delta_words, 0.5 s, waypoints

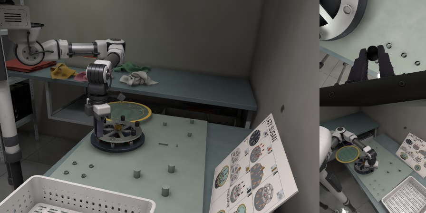R -196 455 870, 0 100 0, 57 0 -82, 18. Base. Camera 579, 2 36 93, 100 -7 0

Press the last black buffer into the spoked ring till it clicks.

R right 40 down 2 away 66 ccw 5 close 18 B500500500
